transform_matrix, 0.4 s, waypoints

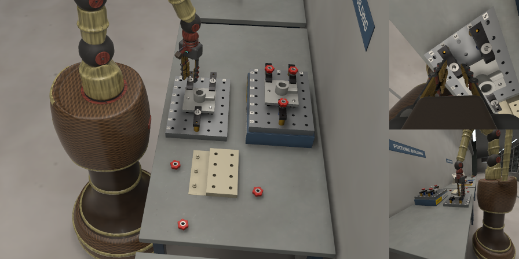R 357 223 103, -1 -1 -100, 86 -51 -1, 38. Base. Camera 494 -1280 1427, -5 67 -74, 100 8 0
matrix: 0.508 0.861 -0.010 0.357 0.861 -0.508 -0.005 0.223 -0.010 -0.006 -1.000 0.103; gripper: 0.038
base: 0.000 0.000 0.000

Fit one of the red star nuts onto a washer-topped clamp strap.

matrix: 0.530 0.848 -0.009 0.355 0.848 -0.531 -0.006 0.203 -0.010 -0.005 -1.000 0.138; gripper: 0.051
